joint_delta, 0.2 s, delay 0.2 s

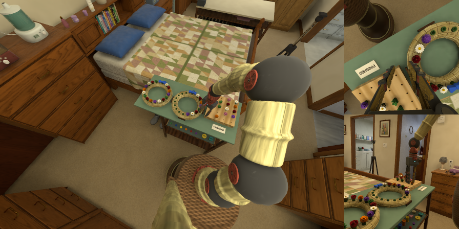R joints -8 12 34 103 1 31 42, 515 73 907, 0 1 -100, 56 83 1, 42. Torso joints 246. Base. Camera 38 209 1717, 43 12 -89, 26 -97 0

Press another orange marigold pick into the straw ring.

R597515496481487512409500 B500500500
